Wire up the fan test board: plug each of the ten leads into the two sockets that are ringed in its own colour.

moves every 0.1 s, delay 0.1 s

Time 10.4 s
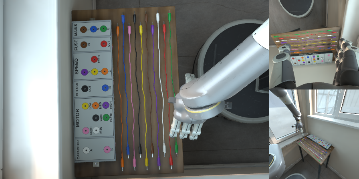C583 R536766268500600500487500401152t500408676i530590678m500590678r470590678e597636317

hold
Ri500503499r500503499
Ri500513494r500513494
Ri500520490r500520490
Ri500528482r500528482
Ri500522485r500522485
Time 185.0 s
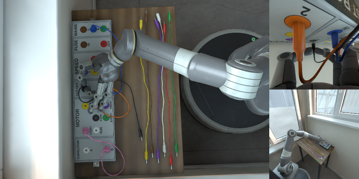C583 R448828291432553450552489416003t500485659i530595676m500512663r470594676e572743285

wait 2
Rt500507496i500505498m500488492r500506497
Rt500502498i500516491m500497495r500516491
Rt500497499i500525485m500504497r500526484
Rt500496499i500521486m500505497r500520487
Rt500496499i500519486m500505498r500513491
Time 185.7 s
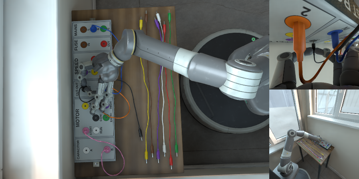C583 R448828291432553450552489416004t500484658i530608669m500512661r470608669e572743285

Rt500498500i500511490m500503500r500508493
Ri500505495
Ri500501500r500504497
R499499498501499495500
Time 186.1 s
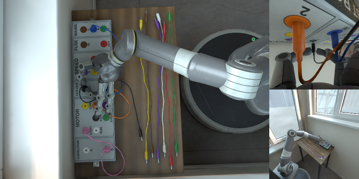C583 R448828291432553450553489416012t500481658i530626655m500517660r470623658e572743285

R497497496504498489500
R496495497506498486500i500499501
R496494497506499486500
R498497498504499490500
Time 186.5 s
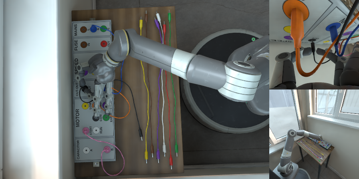C583 R447827290442567453552486416012t500481658i530625656m500517660r470625657e570745283

R499499499
hold
R500500500
Rt500503500m500498500
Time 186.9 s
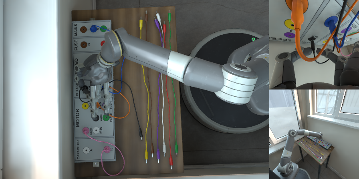C583 R447826289447571454552484416012t500481658i530625657m500517660r470625657e569746282

Rt500505500m500495500
R500500499
Rt500499500m500495500
Rt500502499m500497499
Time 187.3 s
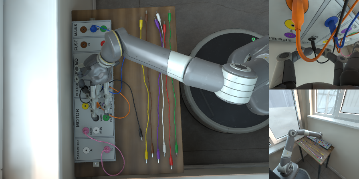C583 R447826290447571454552485416006t500484658i530625657m500514660r470625657e569746282

Rt500511493i500495504m500484490r500497503
Rt500519488i500493506m500474481r500493506
Rt500523484i500493506m500468475r500491508
Ri500492506r500492507
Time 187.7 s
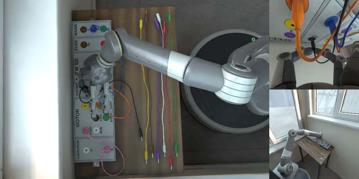C583 R447826290447571454552485416005t500483658i530620661m500512660r470621660e569746282

R500501498t500524484i500492506r500492506
R500502498i500492506m500468475r500492506
R500504498i500492505r500494504
R500506498t500524483i500492505m500467474
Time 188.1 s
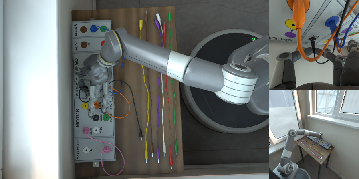C583 R447826290447571454552485416004t500484659i530612667m500512660r470610669e569746282

R500507498i500492505
R501508497t500524483i500492505r500497502
R501510497i500492504r500496502
R500512497
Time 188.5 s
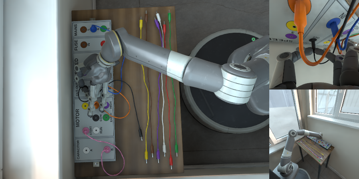C583 R446828290446571454552485416004t500484659i530602673m500512660r470607671e568746282

R499513497
R500513497i500497501r500496502
R499513497i500497501r500495502
hold
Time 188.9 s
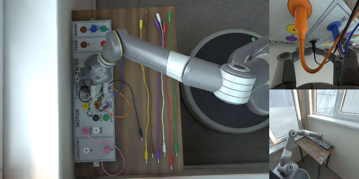C583 R447829290446570454552485416004t500484658i530595676m500512660r470600674e568747282

Rr500496502
Rr500495502
hold
R500508497
R500502496
R500500496t500519487i500506498m500472479r500506497
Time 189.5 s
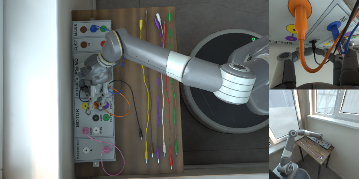C583 R447829290446571454552485416004t500484658i530595676m500512660r470594676e568747282

Rt500508494i500516491m500488491r500516491
Rt500498498i500525485m500503498r500526484
Rt500496499i500521486m500506499r500520487
Ri500515488m500508501r500513491
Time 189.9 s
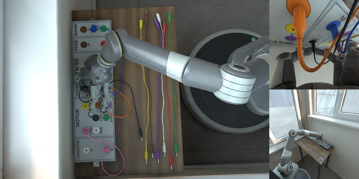C583 R447829290447571454552485416008t500482657i530617663m500513658r470617663e568747282

Rt500497500i500507493r500508493
Rm500502501
R500500501i500503498
R505493504i500501500m500499500r500502499
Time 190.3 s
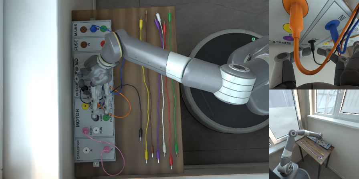C583 R447829289447571454552484416016t500479657i530625657m500518660r470624657e568747282

R511485509t500500501
R512480516t500501501i500499501
R510479521
R508477527t500501500
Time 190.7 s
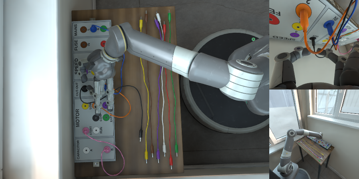C583 R451822294447571454552485416015t500479658i530625657m500518660r470625656e572743285

R508475530
R515482516501494499500
R524491494503487498500
R531497473505482497500
